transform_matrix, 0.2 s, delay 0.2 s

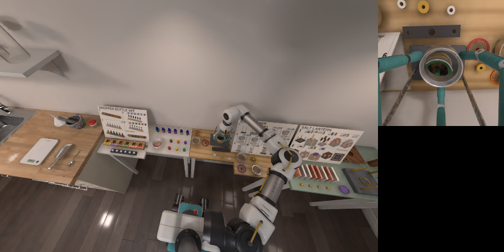R 608 -166 987, 0 0 -100, 50 87 0, 70, tips 0 -41 199, 36 21 199, -36 21 199. Base. Camera 75 3 1878, 56 9 -82, 16 -99 -1
matrix: -0.867 0.498 -0.005 0.608 0.498 0.867 0.005 -0.166 0.007 0.002 -1.000 0.987; gripper: 0.070; thumb: 0.000 -0.041 0.199; index: 0.036 0.021 0.199; middle: -0.036 0.021 0.199
base: 0.000 0.000 0.000

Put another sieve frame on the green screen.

matrix: -0.866 0.500 0.002 0.648 0.500 0.866 -0.001 -0.174 -0.002 0.000 -1.000 0.967; gripper: 0.056; thumb: 0.000 -0.030 0.198; index: 0.021 0.012 0.196; middle: -0.021 0.013 0.197
